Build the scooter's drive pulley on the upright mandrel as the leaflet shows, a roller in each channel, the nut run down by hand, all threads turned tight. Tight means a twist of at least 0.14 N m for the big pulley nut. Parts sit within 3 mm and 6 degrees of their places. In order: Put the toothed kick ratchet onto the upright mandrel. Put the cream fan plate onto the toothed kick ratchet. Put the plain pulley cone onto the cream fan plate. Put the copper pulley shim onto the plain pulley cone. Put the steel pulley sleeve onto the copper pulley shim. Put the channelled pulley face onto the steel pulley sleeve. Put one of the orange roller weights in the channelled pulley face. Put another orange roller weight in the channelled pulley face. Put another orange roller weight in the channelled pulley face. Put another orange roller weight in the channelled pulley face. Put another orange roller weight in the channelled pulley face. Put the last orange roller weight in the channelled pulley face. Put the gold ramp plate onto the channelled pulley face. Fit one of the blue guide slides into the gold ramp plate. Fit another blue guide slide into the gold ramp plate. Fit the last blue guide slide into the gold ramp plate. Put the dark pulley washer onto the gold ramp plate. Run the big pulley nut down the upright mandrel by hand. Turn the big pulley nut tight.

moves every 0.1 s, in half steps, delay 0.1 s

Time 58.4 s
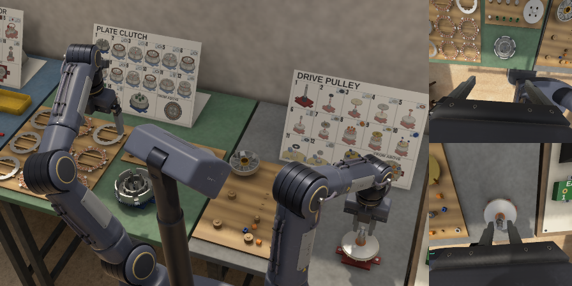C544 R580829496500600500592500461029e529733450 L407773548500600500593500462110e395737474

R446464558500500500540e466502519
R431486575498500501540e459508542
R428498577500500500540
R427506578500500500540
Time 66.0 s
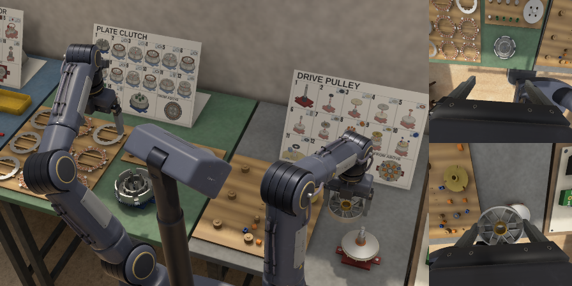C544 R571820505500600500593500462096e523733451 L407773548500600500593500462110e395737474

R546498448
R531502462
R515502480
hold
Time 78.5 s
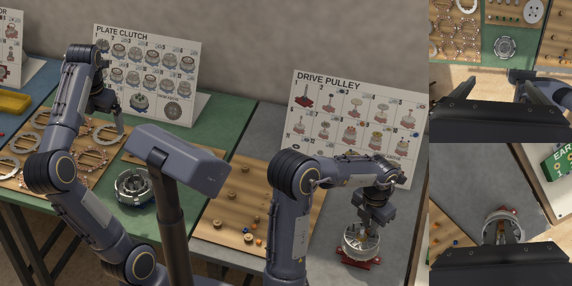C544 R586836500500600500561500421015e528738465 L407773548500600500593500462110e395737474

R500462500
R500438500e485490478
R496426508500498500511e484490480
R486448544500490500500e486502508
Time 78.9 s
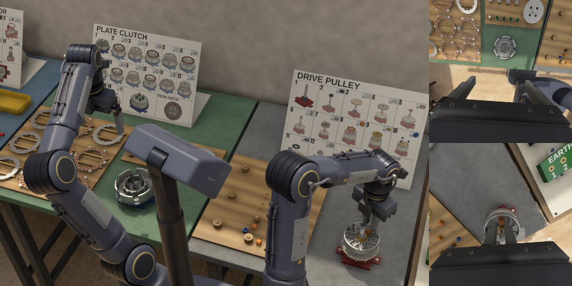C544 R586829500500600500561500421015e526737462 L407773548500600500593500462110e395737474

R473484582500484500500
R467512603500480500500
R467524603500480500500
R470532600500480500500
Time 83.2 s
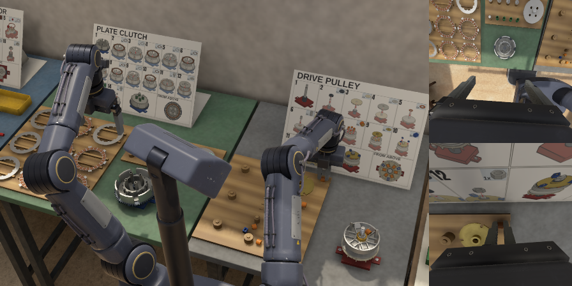C544 R565854567500600500595500469012e526771503 L407773548500600500593500462110e395737474

R506448472502494499500
R512442444500486500500
R519442421500482500500
R524446405500484500500
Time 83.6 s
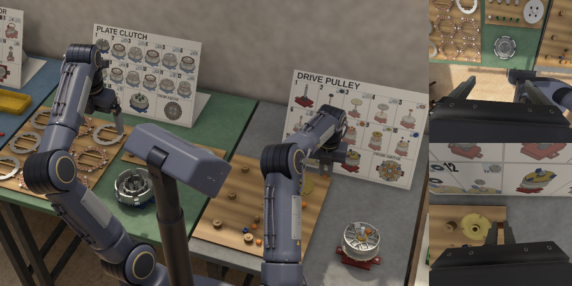C544 R566845561500600500597500474012e526763498 L407773548500600500593500462110e395737474

R522454399498484501500e498434433
R523458397498484501500e501442430
R524462395497482500500e507444425
R527464392499482498500e511448417
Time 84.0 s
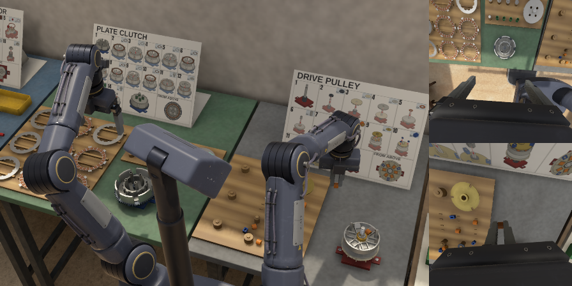C544 R571835541500600501599500486012e526748483 L407773548500600500593500462110e395737474

R527466389500484500500e516452414
R526470391498484501500
R523476400497484500500
R522484409499482498500
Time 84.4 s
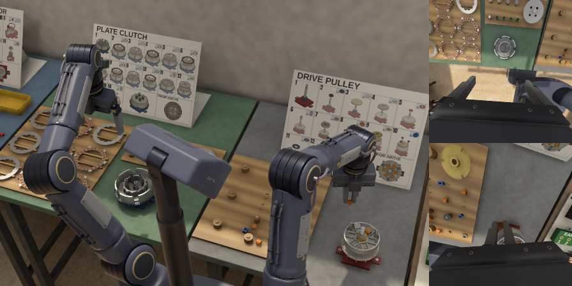C544 R576828518500600501600500498012e529737464 L407773548500600500593500462110e395737474

R517494431500482500500
R510504454500484500500
R504504476
hold
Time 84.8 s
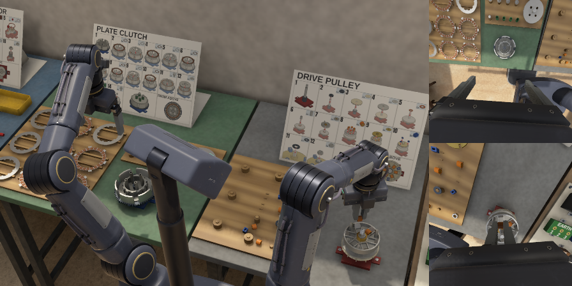C544 R579827503500600501599500511012e533734450 L407773548500600500593500462110e395737474

hold
R502500499
hold
hold
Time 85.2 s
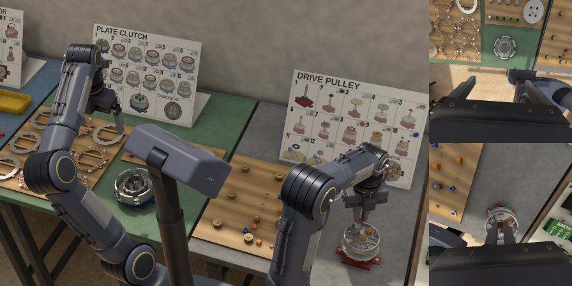C544 R579827503500600500599500512012e533733449 L407773548500600500593500462110e395737474

hold
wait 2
R502516496
R503534498500502500500
R499534498
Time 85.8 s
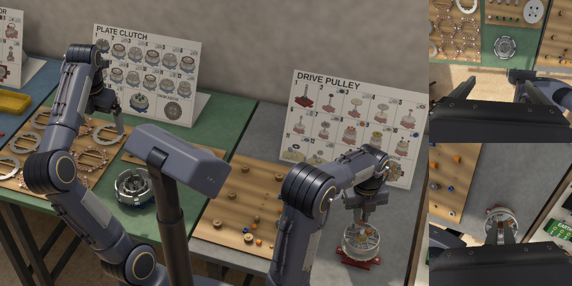C544 R580829502500600500599500512012e534734450 L407773548500600500593500462110e395737474

R496522498
R498514497
R499514498
R502512499
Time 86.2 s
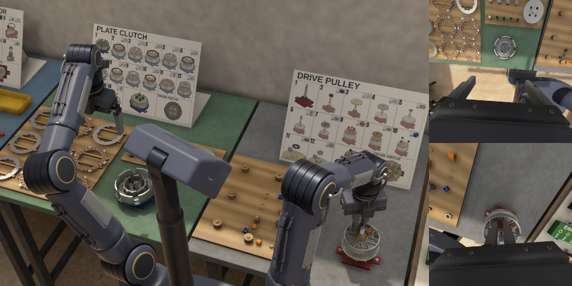C544 R579835502500600500599500511012e534735453 L407773548500600500593500462110e395737474

R502510499
hold
hold
hold
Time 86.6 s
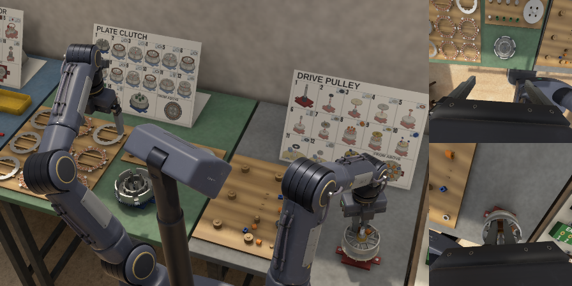C544 R579836503500600500599500511012e534735455 L407773548500600500593500462110e395737474

R500500497500500500510
R500500497500500500503
hold
hold
hold
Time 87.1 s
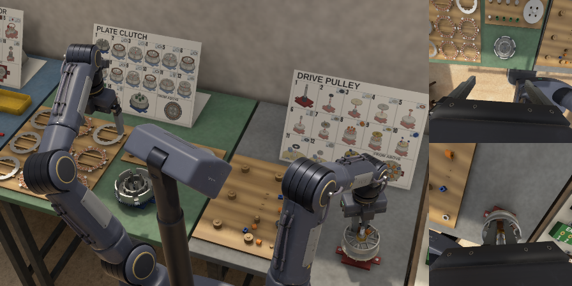C544 R580837502500600500599500511015e534735455 L407773548500600500593500462110e395737474

hold
hold
hold
R502482499e493498498
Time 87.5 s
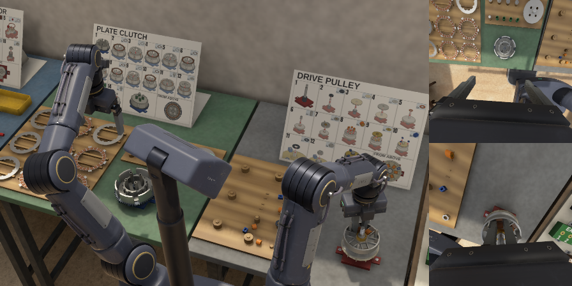C544 R579837502500600500599500511015e534735455 L407773548500600500593500462110e395737474

R502464499
R500442500
R494430499500500500505
R462446507500498500500
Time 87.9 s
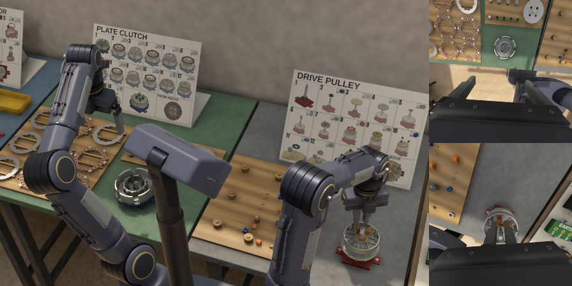C544 R580828503500600500599500511015e533734451 L407773548500600500593500462110e395737474

R426474516500496500500
R405500522498494501500e466494489
R401516523498494501500
R399524524500494500500
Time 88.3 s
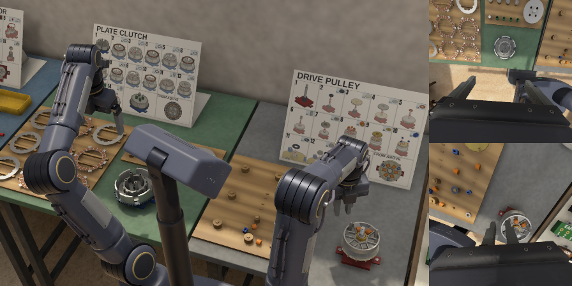C544 R564823507500600500599500514020e529732445 L407773548500600500593500462110e395737474

R403526523500494500500
R401530523500494500500
R402532521501494502500e453504522
R406534520501494502500
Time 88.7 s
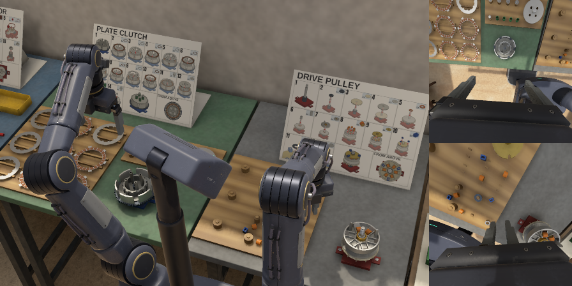C544 R543830512501600500598500518020e521732448 L407773548500600500593500462110e395737474

R405536522501494502500
R406538520500494500500
R409538521500494500500
R415540519501494502500
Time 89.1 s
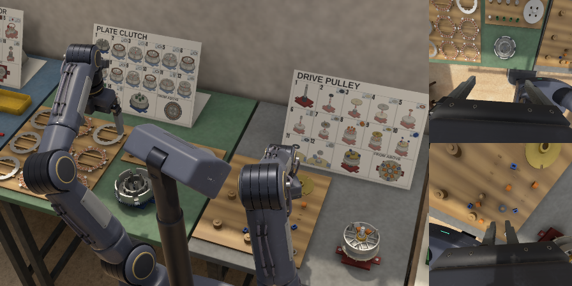C544 R523838517501600499597499523020e511734454 L407773548500600500593500462110e395737474

R427538517501494502500e454518529
R449532510501494502500
R467526506501494502500
R487514503
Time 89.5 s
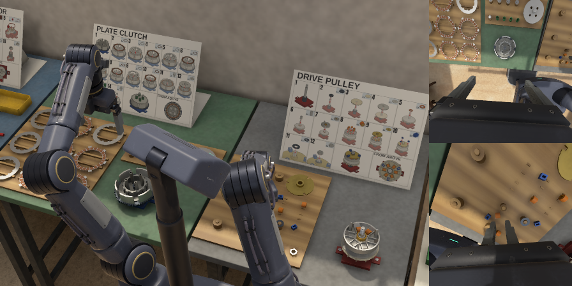C544 R509846521500600500596500527020e501738460 L407773548500600500593500462110e395737474

hold
hold
hold
R502498496
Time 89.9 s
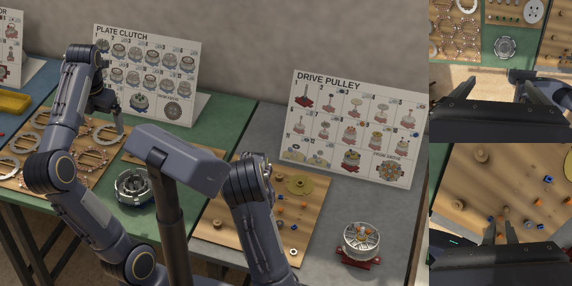C544 R508847521500600500596500528020e500738461 L407773548500600500593500462110e395737474

hold
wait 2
R502516499500498500500
R502532499500496500500
R500536497
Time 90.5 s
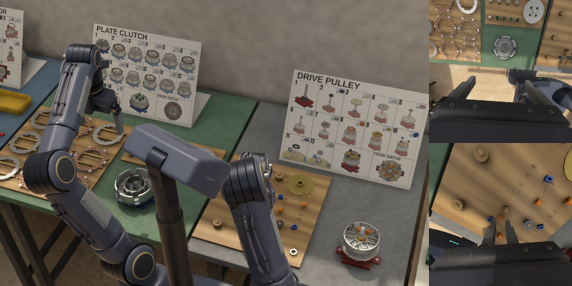C544 R508848521500600500596500528020e500739462 L407773548500600500593500462110e395737474

R500528497
R500514497
R500504497
hold
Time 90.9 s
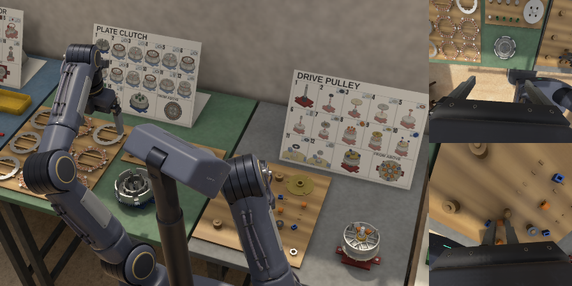C544 R508854521500600500596500529020e500741466 L407773548500600500593500462110e395737474

R500498497500500500480
hold
R502498499
hold
hold
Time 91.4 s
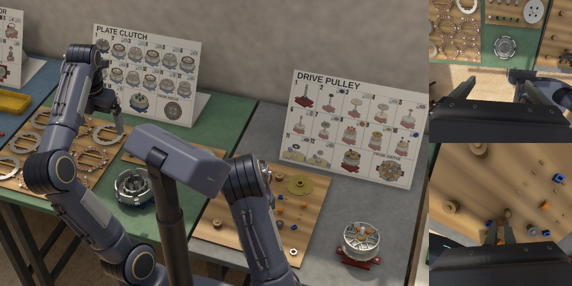C544 R508854521500600500596500529013e500741466 L407773548500600500593500462110e395737474

hold
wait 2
R500484497
R505466496
R521450488500502500500
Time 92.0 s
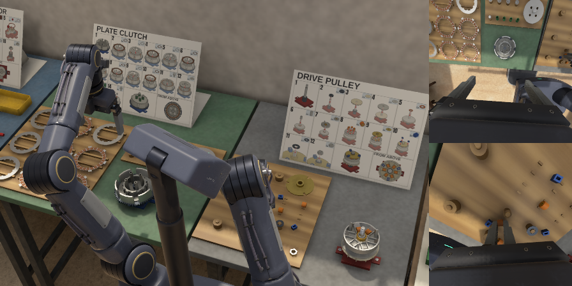C544 R508852521500600500596500529012e500740465 L407773548500600500593500462110e395737474

R544446478500504500500
R565446469500506500500e538476452
R578450464500506500500e543478451
R586454460500506500500e550480450
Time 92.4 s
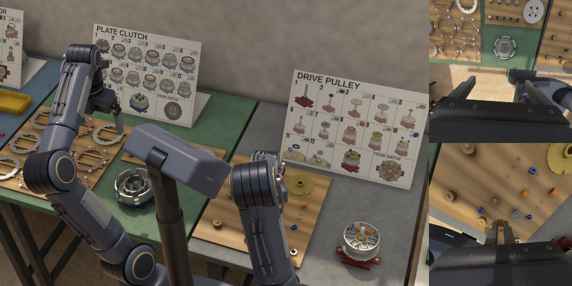C544 R519841517500600500596500526012e506736457 L407773548500600500593500462110e395737474

R589458458500506500500e553482451
R591460456499506498500
R589462458499506498500
R589464458
